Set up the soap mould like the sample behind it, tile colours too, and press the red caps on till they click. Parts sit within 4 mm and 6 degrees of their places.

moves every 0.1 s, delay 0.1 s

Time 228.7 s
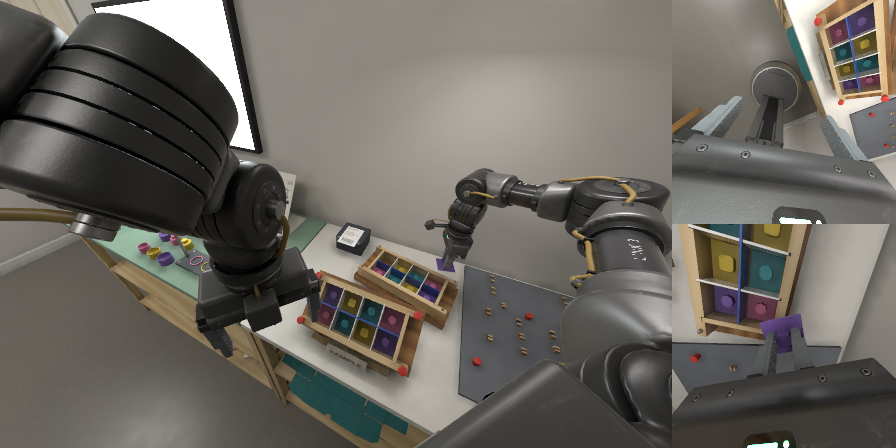C537 R586642385500600500528500596020e616552334 L478579291500600500592500540110e421487271

R445502525500517500500
R445503525500517500500
R445504524500516500500
R445506524501516500500
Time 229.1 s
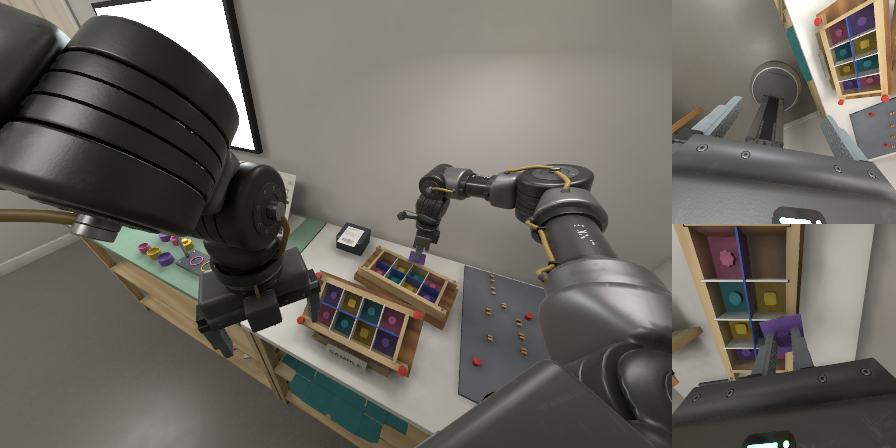C537 R567643393500600499546501589020e597553345 L478579291500600500592500540110e421487271

R449508522501515500500e448504519
R460512517500512500500e454503515
R474513512500509500500e467505510
R488513506e483509504
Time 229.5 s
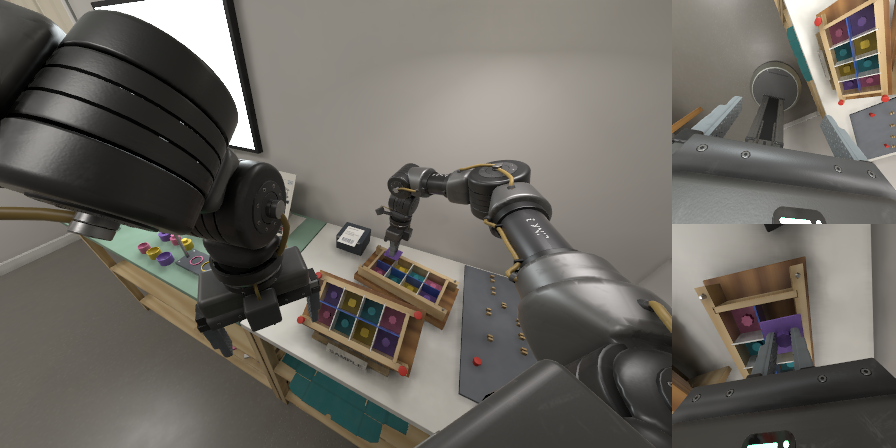C537 R551646400500600499561500580020e580554352 L478578291500600500592500540110e421486270

R497510502e494507501
Re500504500
R501502499
hold
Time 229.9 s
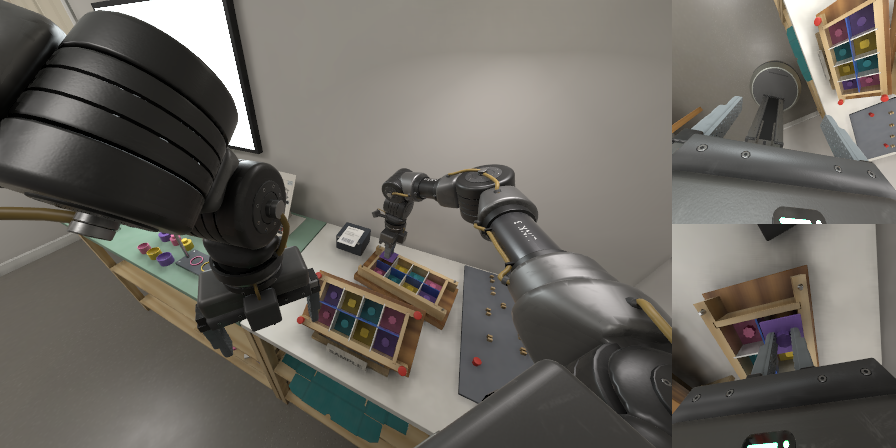C537 R550650401500600500562500579020e577557352 L478579291500600500592500540110e421487270

hold
hold
hold
R500500500
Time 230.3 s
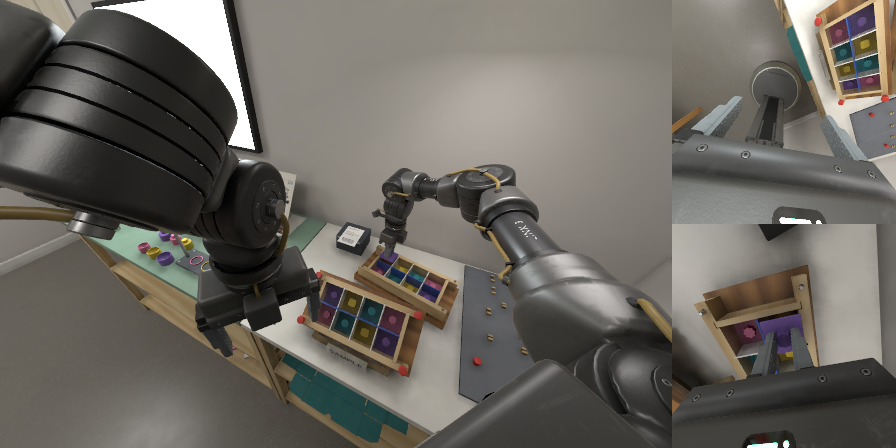C537 R550649401500600500562500579020e578557352 L478579291500600500592500540110e421487270

R499502499
R498504499
R498505498
R498505499
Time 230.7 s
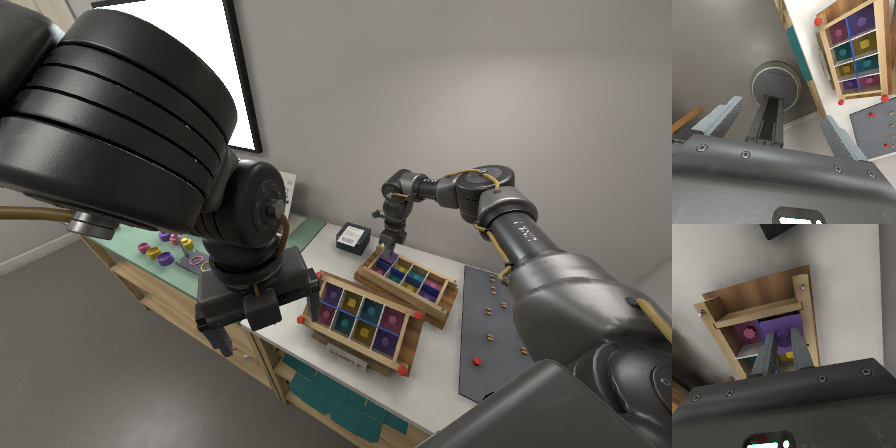C537 R550651401500600500562500579020e578558352 L478579291500600500592500540110e421487270

R499506499
R500506500
R500506500
R500506500
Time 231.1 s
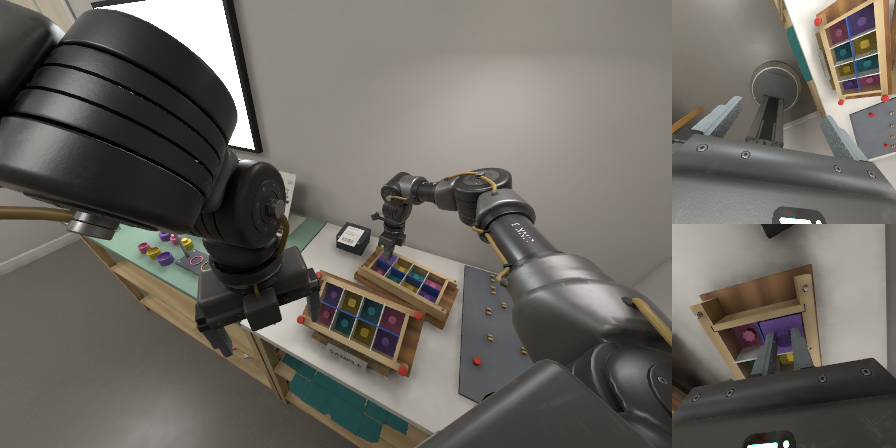C537 R549653401500600500562500579020e577559352 L478579291500600500592500540110e421487270

R499506499
R500505499
R500505500
R500506500
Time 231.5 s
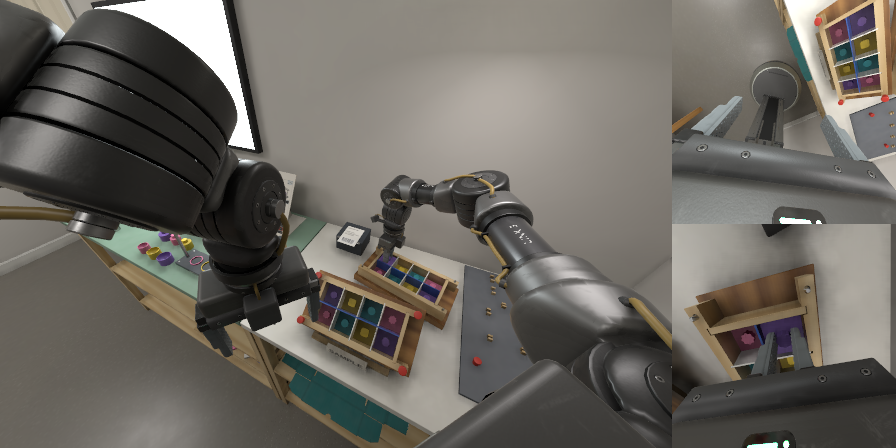C537 R550655401500600500562500579020e577560352 L478579291500600500592500540110e421487270

R500506500
R500506500
R500506500
R499506500
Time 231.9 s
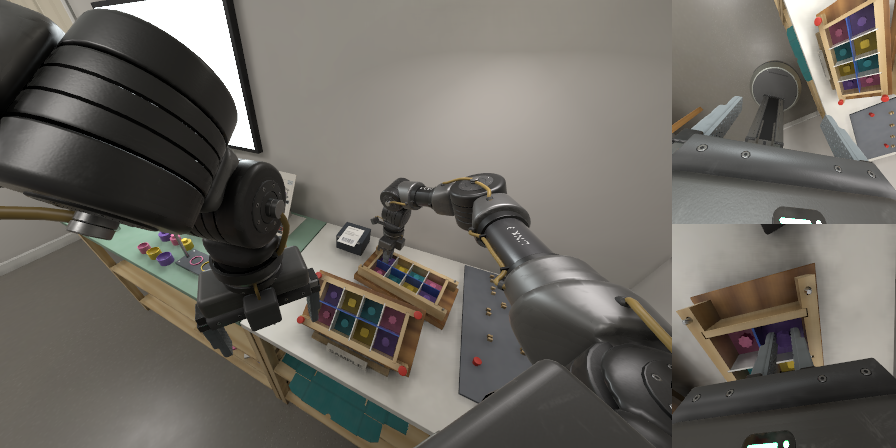C537 R550658401500600500562500579020e576562352 L478579291500600500592500540110e421487270

R499506500
R500506499
R501506499
R501505500
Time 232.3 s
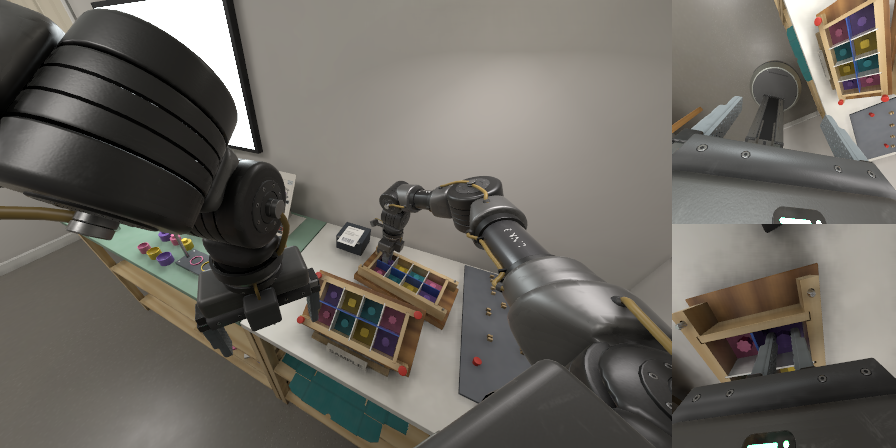C537 R550660400500600500562500579020e576564352 L478579291500600500592500540110e421487270

R500505500
R500506500
R499506500
R500505500
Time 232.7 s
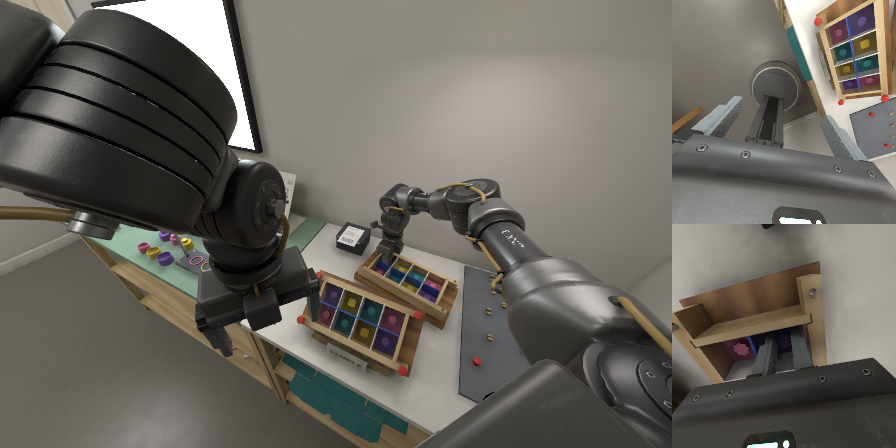C537 R550662401500600500562500579020e575565352 L478579291500600500592500540110e421487271

hold
R500500500
hold
hold
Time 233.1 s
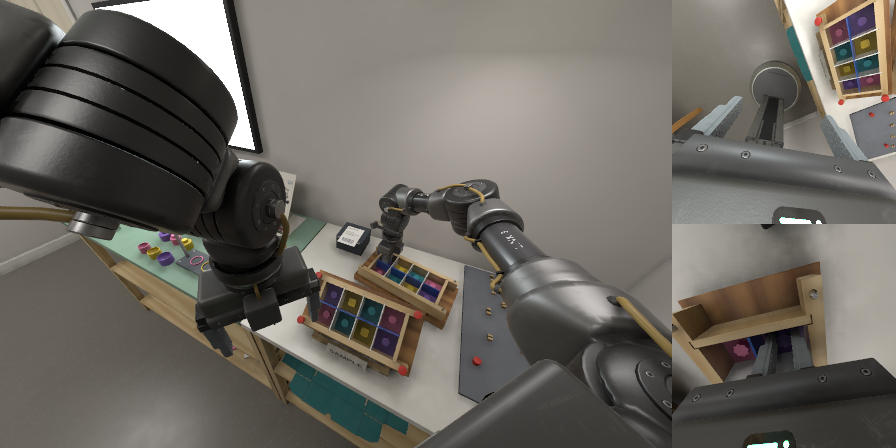C537 R549662401500600500562500579020e575565352 L478579291500600500592500540110e421487270

hold
hold
hold
R500500499500500500510
R500500499500500500504
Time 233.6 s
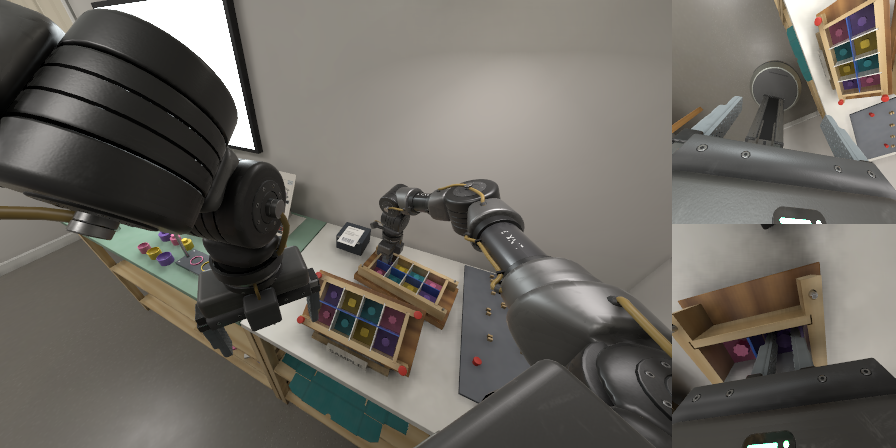C537 R550662401500600500562500579020e575565352 L478579291500600500592500540110e421487270

R500498500
R500492500
R500483500
R500474500
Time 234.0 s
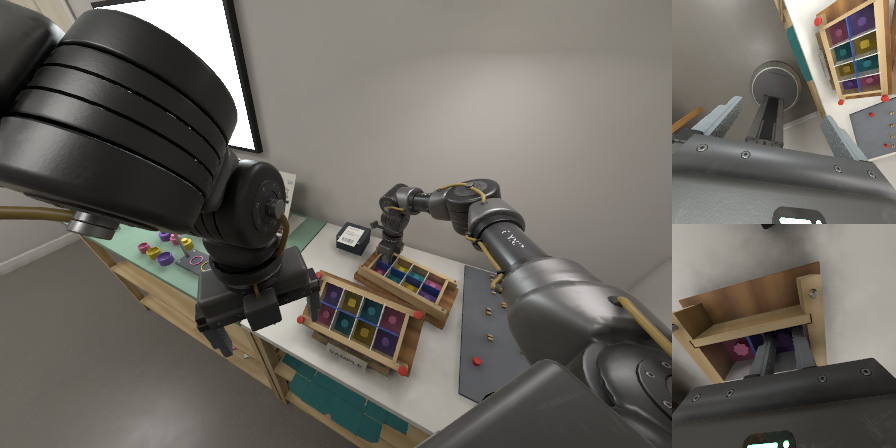C537 R549660400500600500562500579024e576563352 L478579291500600500592500540110e421487270

R504469498500499500500
R517468491
R532471483500498500500
R546478477500498500500
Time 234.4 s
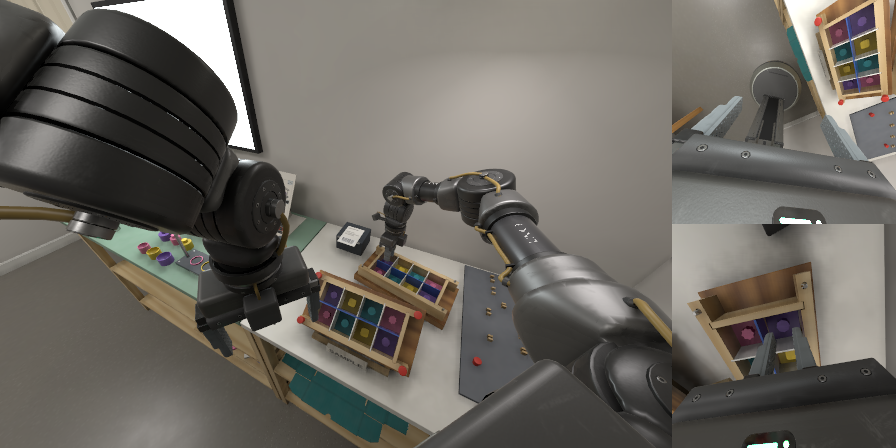C537 R556648398500600500561500580024e586556350 L478579291500600500592500540110e421487270

R553485474500498500514
R556490473499498500500
R555492472499497500500e552492472
R554494473500497500500e549495469
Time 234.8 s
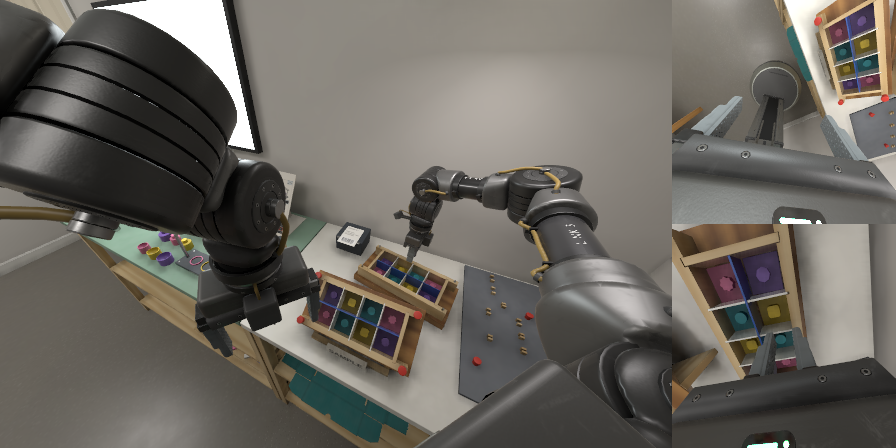C537 R575643388500600500558500581024e606553341 L478579291500600500592500540110e420487270

R554495473500498500500e547497467
R555498472500498500500e544501465
R555500472499498500500e540502465
R556503472499497500500e537503464
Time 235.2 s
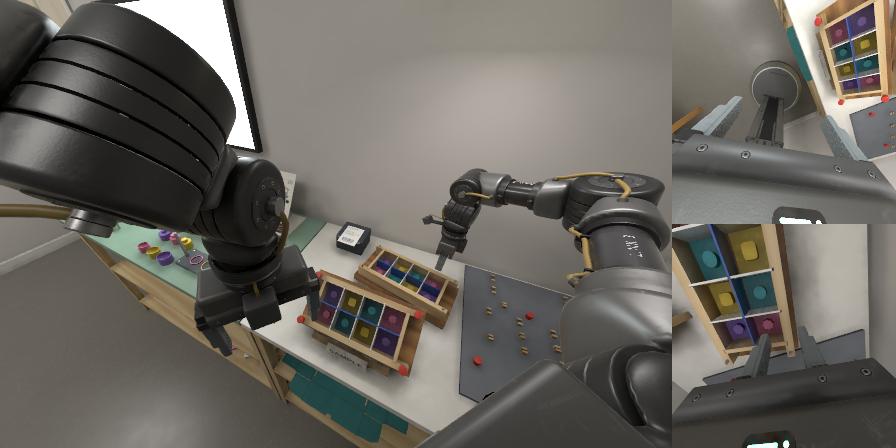C537 R597642377500600500555500583038e624552327 L478579291500600500592500540110e421487270

R555505473
R555507473500498500500
R554510473500498500500
R554511473500497499500
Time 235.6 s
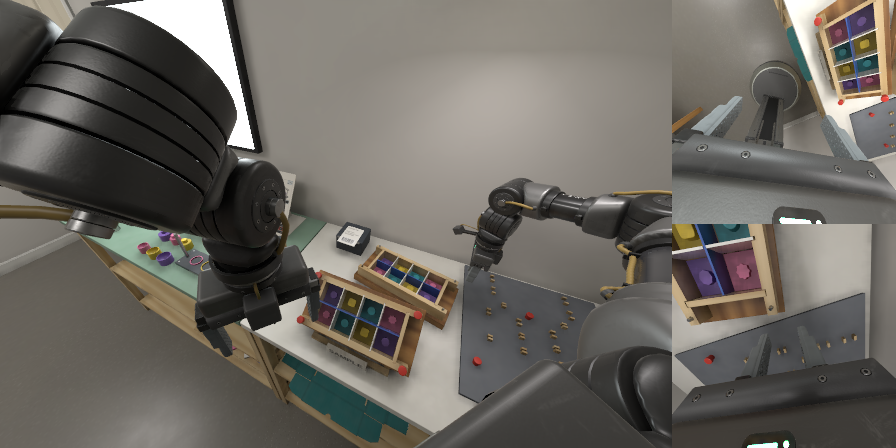C537 R615644368499600500553500585038e636555313 L478579291500600500592500540110e421487270

R554513473500497499500
R554515473
R553517473500498500500
R552518474500498500500
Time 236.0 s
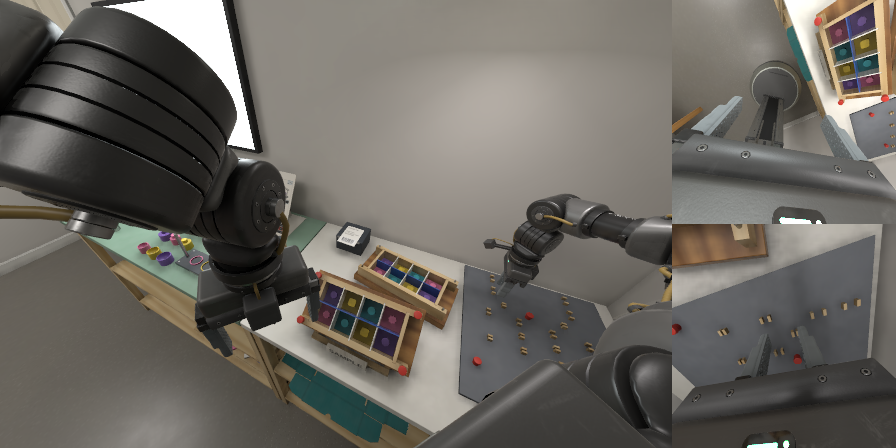C537 R638650356500600500550500587038e643558301 L478579291500600500592500540110e421487270

R548520476500498500500
R538521481500498500500
R526520488
R513516494
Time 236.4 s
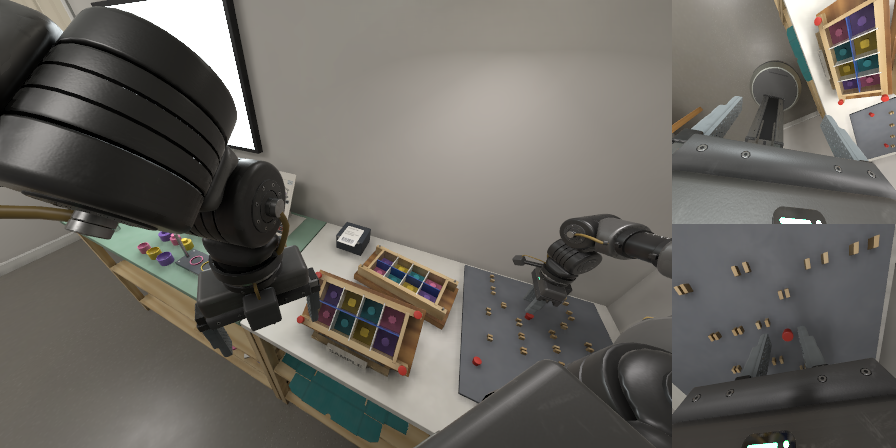C537 R652657349499600500548501588038e645559296 L478579291500600500592500540110e421487270

R504511498
R500506500
R499502500
hold
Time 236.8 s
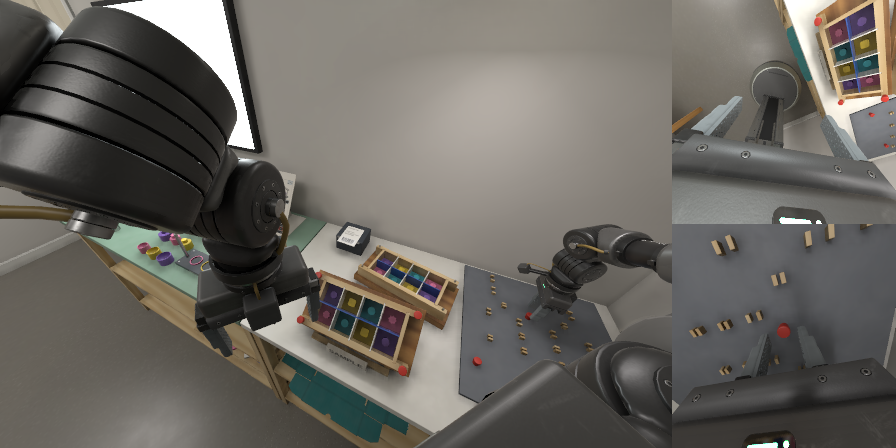C537 R655661348499600500548501588038e644559297 L478579291500600500592500540110e421487270

hold
R500505500
R500510500
R500513500
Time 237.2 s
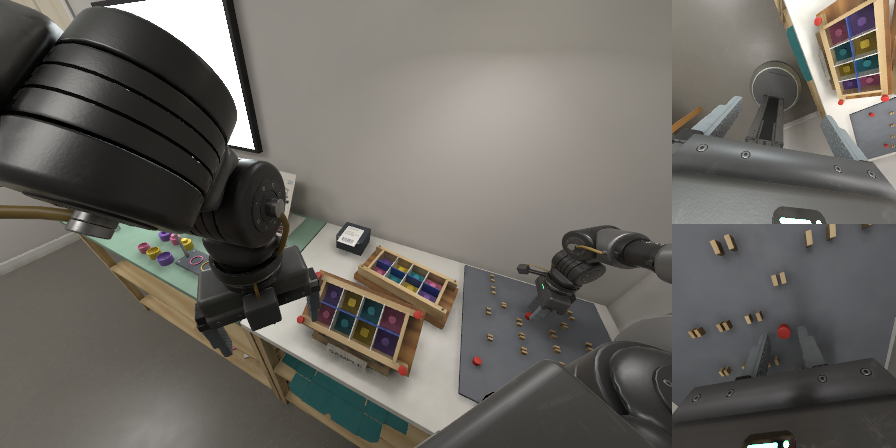C537 R655664348499600500548501588038e644559298 L478579291500600500592500540110e421487270

R499512500
R499508499
hold
hold
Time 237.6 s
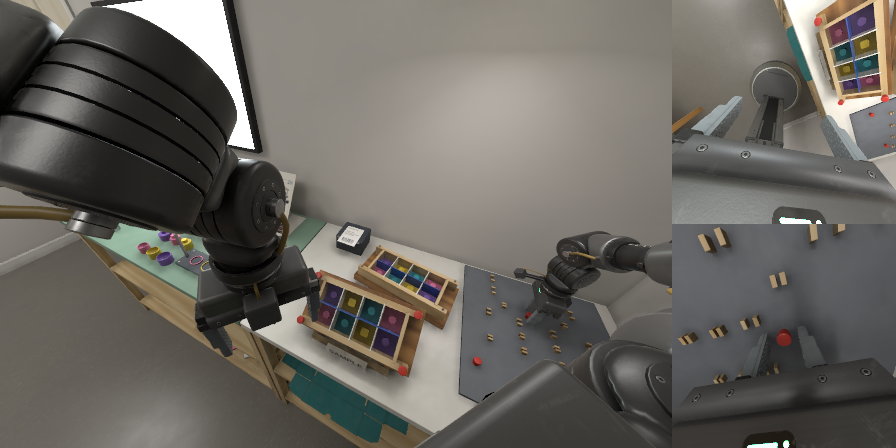C537 R655666348499600500548501588038e643560300 L478579291500600500592500540110e421487270

R500499500500499499462
hold
R500500500500500500500
hold
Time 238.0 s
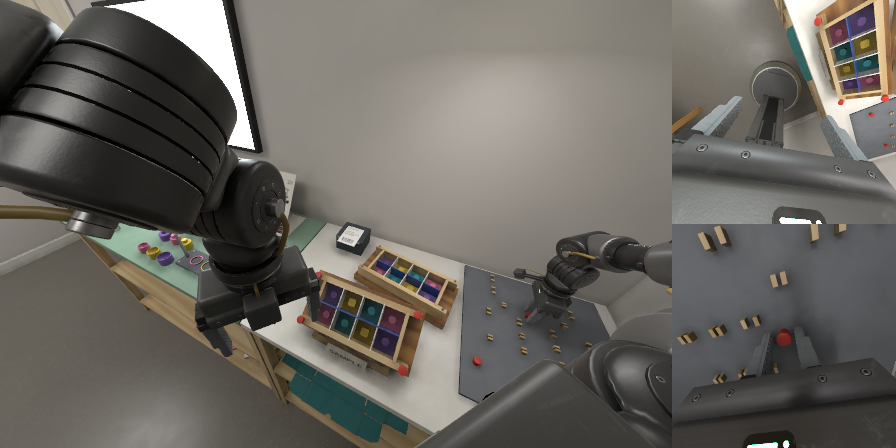C537 R655666348500600500547500588018e643560300 L478579291500600500592500540110e421487270

hold
hold
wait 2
R500494500
R498488501
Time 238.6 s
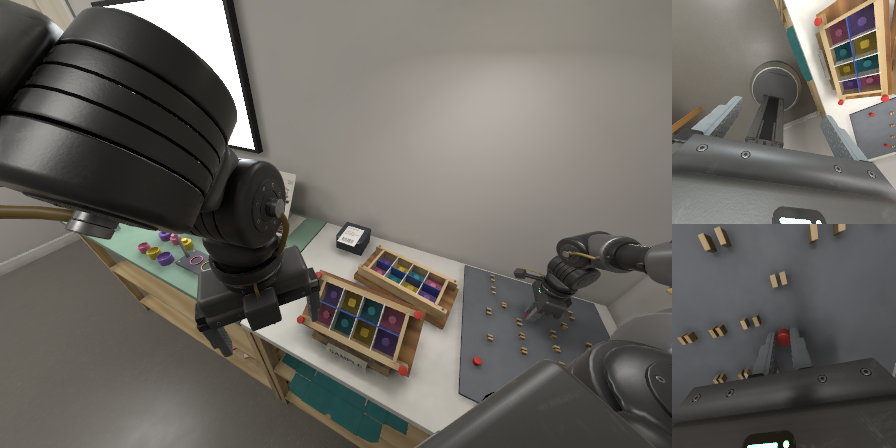C537 R655665348500600500547500588018e643560300 L478579291500600500592500540110e421487270

R487479508
R475473515
R462473523
R454478528
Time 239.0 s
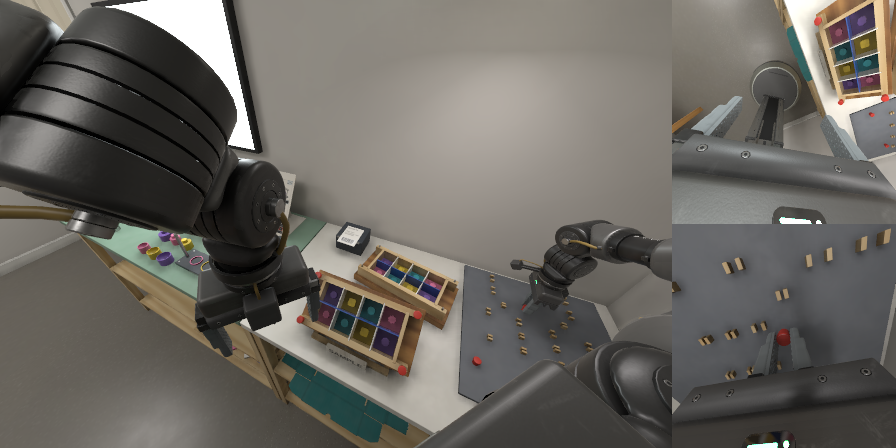C537 R645656355500600500548500588018e643559300 L478579291500600500592500540110e421487271

R449483531
R448486532
R448487532
R448487531
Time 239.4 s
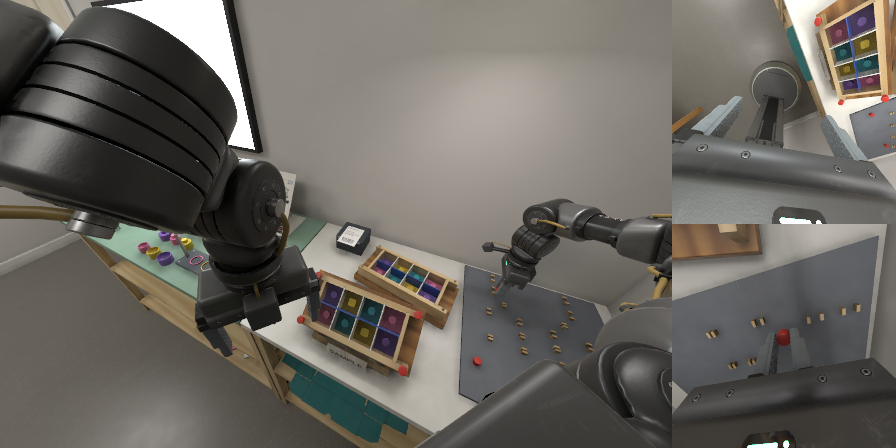C537 R628651365500600500547500588018e637557311 L478579291500600500592500540110e421487270

R448487531
R448488531
R448490531
R447491532e464493536
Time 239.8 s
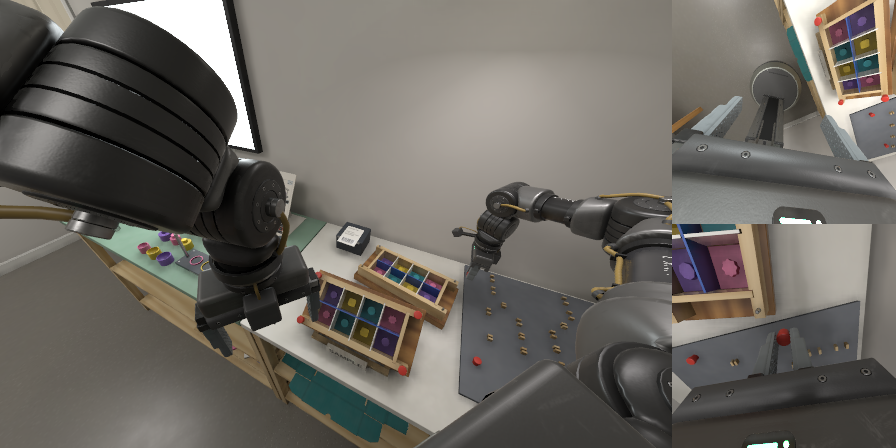C537 R605646379500600499547501588018e627556324 L478579291500600500592500540110e421487270

R448491532
R448491532
R447492531
R446494532e452492533
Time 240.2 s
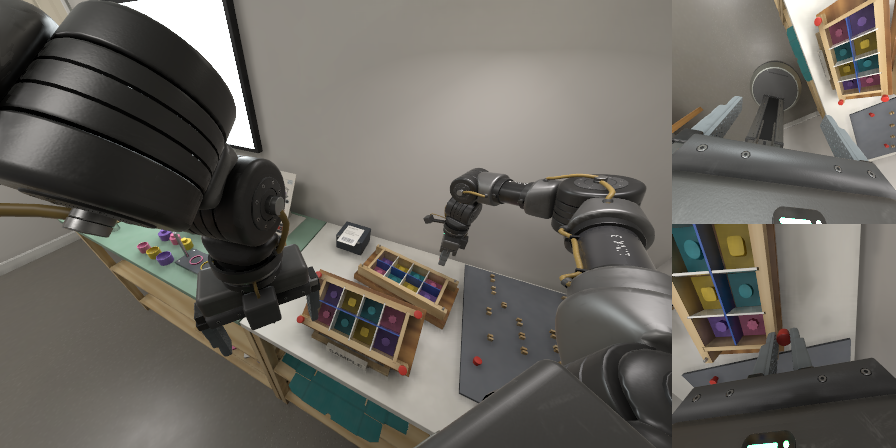C537 R585642391500600499548501588018e611554338 L478578291500600500592500540110e421486270

R447495532501500500500e448491530
R448494533
R448496532
R448497532
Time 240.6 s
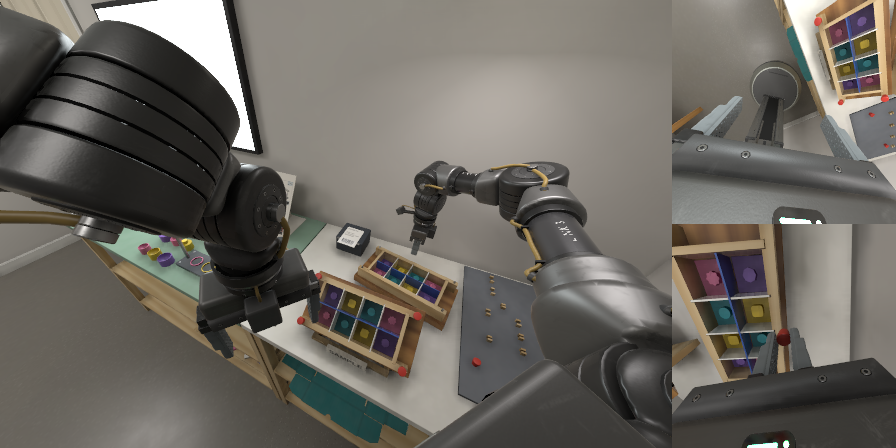C537 R568643402500600500548500588018e589553349 L478580291500600500591500540110e421487271

R447499531
R450502530500500499500
R459507524e418521506
R470510519e429526499
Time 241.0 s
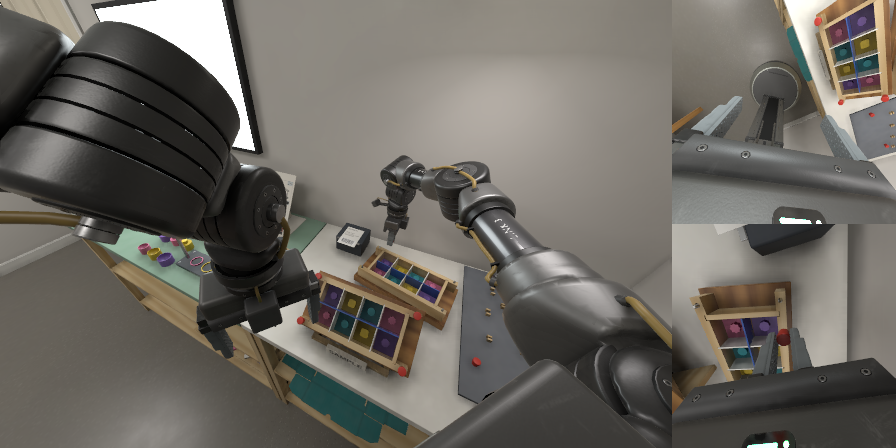C537 R549643413500600499547501588018e558558354 L478580291500600500592500540110e421487271

R484511511501500500500e458523497
R494509505
R501506501
R502503500
